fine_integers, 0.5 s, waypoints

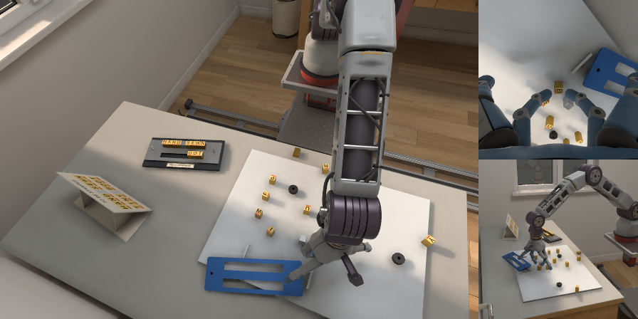R 945 164 58, -1 -1 -100, 67 -74 0, 126, tips 18 -98 131, 18 104 128, -18 19 146, -18 -19 147. Camera 1184 109 758, -50 -29 -82, -39 92 -8
94484,16386,5810,29243,11296,-152,12610,1842,-9826,13057,1842,10355,12796,-1842,1938,14644,-1842,-1920,14710

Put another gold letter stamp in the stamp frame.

94273,16172,4921,29209,11403,-121,12610,1842,-9826,13057,1842,10354,12857,-1842,1869,14728,-1842,-1926,14725
